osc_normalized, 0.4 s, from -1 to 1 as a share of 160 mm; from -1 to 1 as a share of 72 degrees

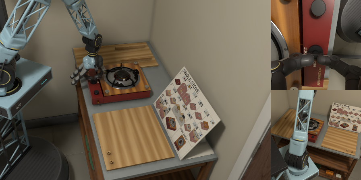R 331 405 90, 0 1 -100, -79 -61 -1, 5, tips 0 -16 157, 30 123 159, 0 12 159, -30 121 160. Base. Camera 999 -851 1247, -23 72 -65, 93 37 8

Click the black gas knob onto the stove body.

[0.000, 0.002, -0.086, 0.000, 0.000, 0.000, 0.94, 0.000, 0.008, -0.009, 0.000, -0.010, 0.004, 0.000, -0.017, -0.009, 0.000, -0.010, 0.013, 0.000, 0.000, 0.000]
